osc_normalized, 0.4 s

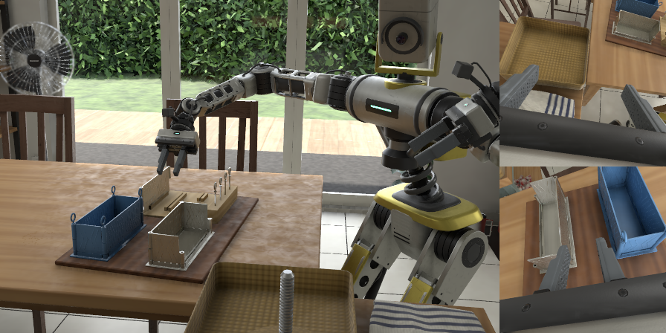R 539 -340 169, 54 57 -63, 73 -68 1, 35. L 339 357 367, 63 -48 -62, -63 -77 -4, 110. Base. Camera 1099 1088 635, -47 -83 -29, -87 49 1

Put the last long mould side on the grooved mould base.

[-0.199, -0.543, 0.024, 0.000, 0.000, 0.000, 0.36, 0.000, 0.000, 0.000, 0.000, 0.000, 0.000, -1.00, 0.000, 0.000, 0.000]
